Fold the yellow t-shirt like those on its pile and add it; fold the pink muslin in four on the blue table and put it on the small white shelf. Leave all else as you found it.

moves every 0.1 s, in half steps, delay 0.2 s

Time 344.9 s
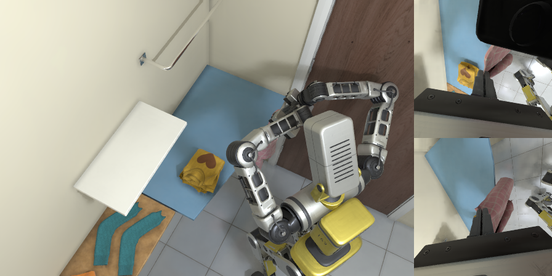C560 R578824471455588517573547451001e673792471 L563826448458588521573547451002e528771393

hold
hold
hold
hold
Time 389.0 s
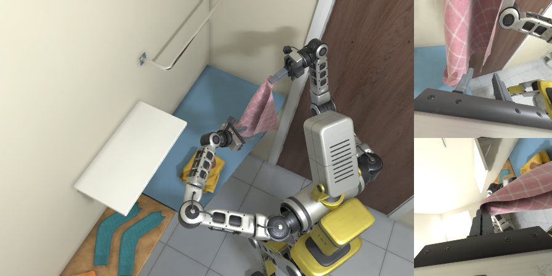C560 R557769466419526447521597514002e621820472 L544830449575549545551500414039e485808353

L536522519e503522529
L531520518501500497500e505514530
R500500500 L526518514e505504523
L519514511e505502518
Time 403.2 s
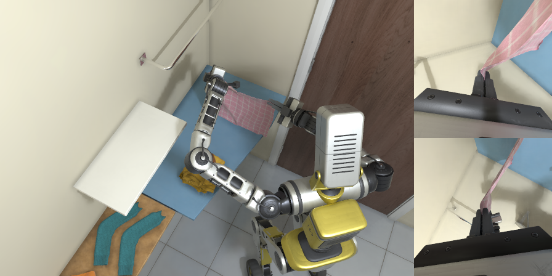C560 R562805472432525569462568438002e637848460 L504806509490557581465575443002e491789396

R509528511492500505500 L507526514497502502500
R512528518491500504500 L510526519496502501500
R514528522492500503500 L513528523494502502500
R515528523495500503500 L514528525e518494527
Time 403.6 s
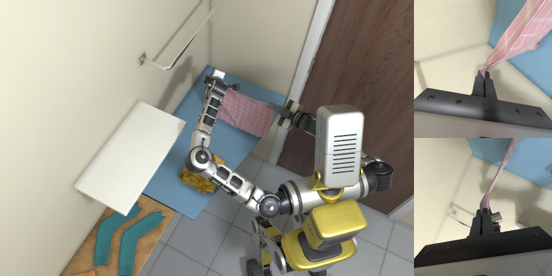C560 R563811472431526567459563434002e640854458 L505812510491560580464573441002e492790398

R518526527496500505500 L516528525497500502500e518496527
R519526528497500502500 L519524528497502499500
R518526531497500502500 L520526530496502501500
R519528533 L518528531
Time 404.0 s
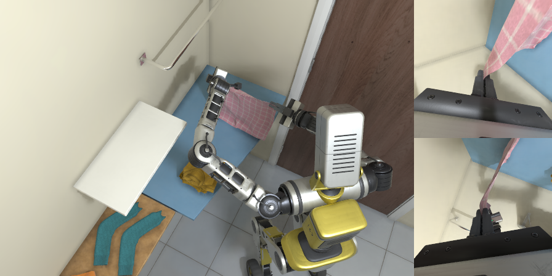C560 R566818478430528566457558430002e647859456 L508819516491562578463570439002e495790404

R521530532498500501500 L521528532498500501500
R520530530 L520532530497500502500
R518532531 L520532530
R518534531 L518534531497500502500
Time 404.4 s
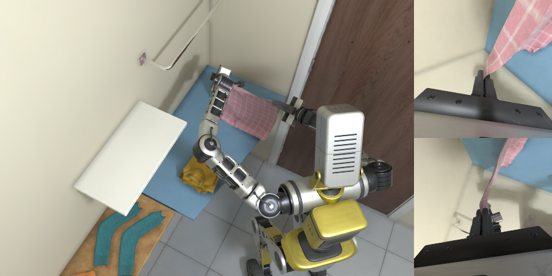C560 R570824484430528566457556430002e655864454 L512825523492564576462569438002e499792411

R520534530 L518536531
R520534530 L519534528498500501500
R519534528 L518532527498500501500
R517534530 L516532528
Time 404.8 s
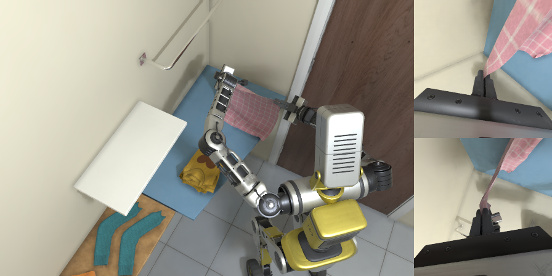C560 R574831491430528565457556429002e662868451 L516832529491566574461566436002e504795418

R516532528 L516532528498500501500
R516530525 L516532525e529512526
R516530525 L515530523
R515528523 L515526523499500503500
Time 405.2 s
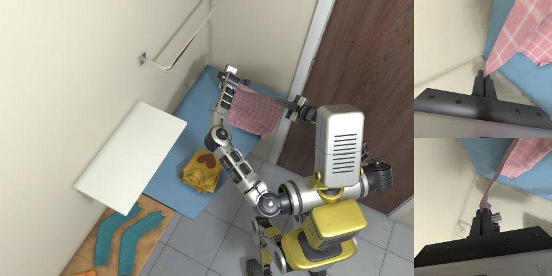C560 R578838497430528565457556429002e669870448 L520839535490567574461565435002e510800424

R514528522 L514526522
R514526522 L513526520
R511524521 L511526521
R510522519 L510524519
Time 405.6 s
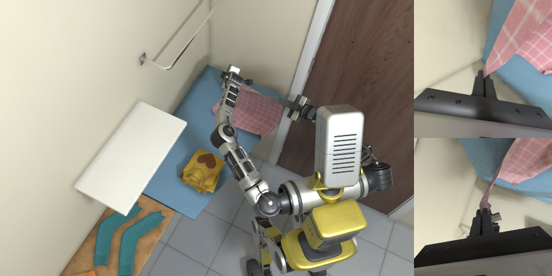C560 R581844502430528565457556429002e674872446 L523845540490567573460565435002e516803429

R511522517 L511522517
R510520515 L510520515
R509518513 L509518513
R505510508 L505510508
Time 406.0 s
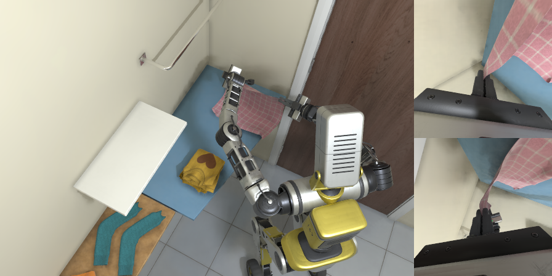C560 R583849506430528565457556429002e677872444 L525850544490567573460565435002e520808433

L501504502498500501500
R500500500 L500500500
hold
hold
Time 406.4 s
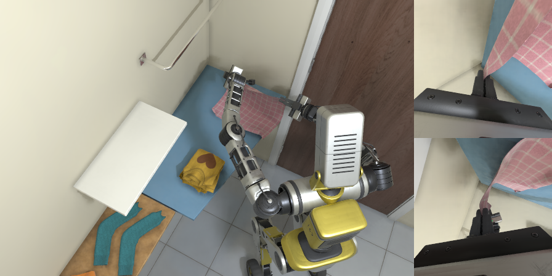C560 R585852508430528565457556429002e679873444 L526853546490567573460564435002e523810435

R500500500
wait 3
R497504495502500499500 L497502495
R493506490505500497500 L493506490502500499500
R488510486508500495500 L488510486
R487512484508500495500 L487512484
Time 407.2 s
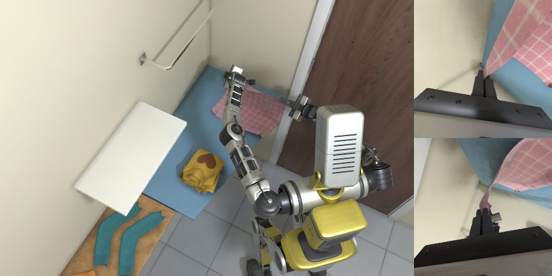C560 R585852508430528566457556430002e679873443 L526853546489568573460564435002e523810435

R486514483510500493500 L486514483502500499500
R487516480512500492500 L484516479
R483520478512500492500 L483520478
R482522476514500493500 L483520478502500499500e474492482
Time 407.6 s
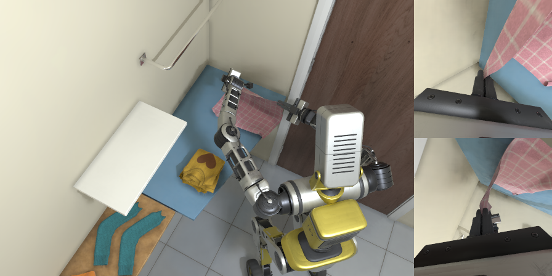C560 R583854505431527567459562433002e677875441 L524855543490567574460565435002e517809432

R482522476516500492500 L482524476
R482526473515500490500 L481524474502500499500
R480530473517500489500 L480530473501500497500
R480532473519500490500 L480532473501502497500
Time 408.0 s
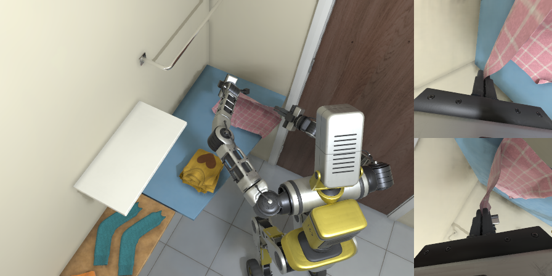C560 R579858501433524570463571440002e675879437 L520859539490566575461566436002e511808428

R480536473520500487500 L480536473502502499500
R480536473518500488500 L480536473503502498500
R481536474518500488500 L481536474
R482536476519500490500 L479534475501500497500
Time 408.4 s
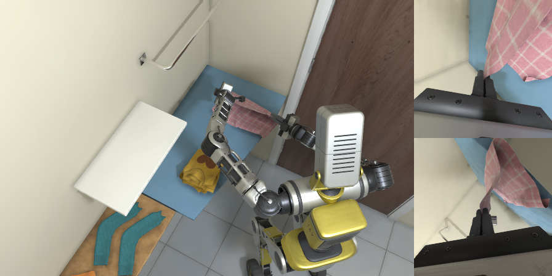C560 R575866494435520573470582451002e673883431 L516867532492565576461568438002e505810423

R485534477518500491500 L483532478501500497500
R486532478515500490500 L485530481
R486526483515500490500 L487528484502502499500
R488526486513500491500 L490526485501502497500
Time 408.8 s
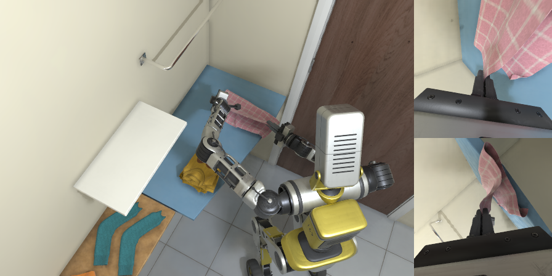C560 R571873489436515575477590463002e671887424 L512874527494564576463570439002e500813419

R491524487512500492500 L488522486
R492520488510500493500 L492520488
R492518488510500493500 L492518491
R493516490508500495500 L492516491
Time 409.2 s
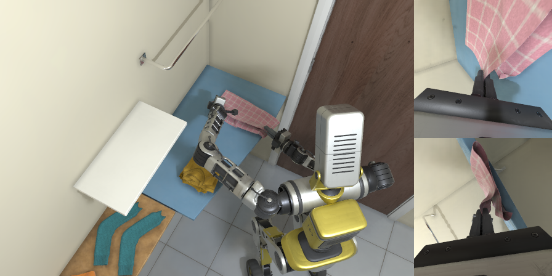C560 R568879485437511577483594472002e669889419 L509879524495564577463570439002e498816417

R495512492507500496500 L495512492500502500500
R497510495505500497500 L497510495
R498508497 L499506498
hold
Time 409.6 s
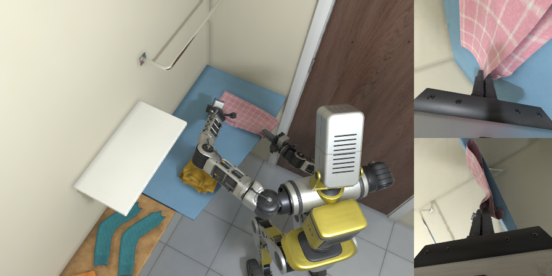C560 R567882483437509577486596477002e668890416 L508883522495564577463570439002e496818415

L500500500
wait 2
L498502497
R502502499502500499514 L497502495502500499514
R502498499502500499510 L498498497502500499510
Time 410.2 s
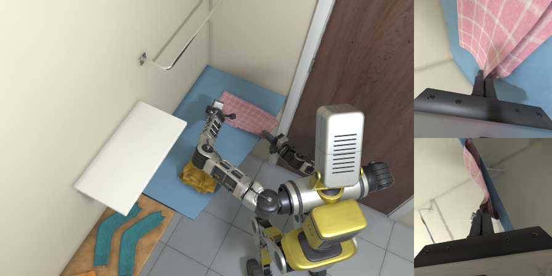C560 R566883483437509577487597479002e667891415 L507884521496564577463570440002e496818415

R503492501500500500511 L501494502500500500512
R504484502 L504488507
R504484502 L505486508e508484509
R504490495 L500488500
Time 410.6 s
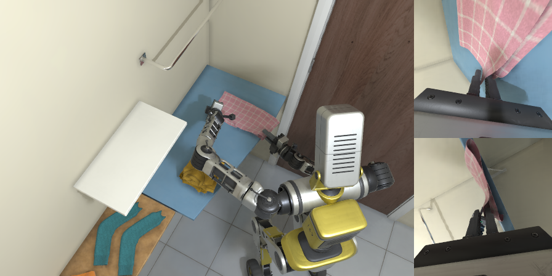C560 R567882483437509577488597479024e668890415 L507883521496563577463571440017e496818414

R506494487 L496490491
R508498480 L495492484
R511498481 L496490483
R514498481 L500488481
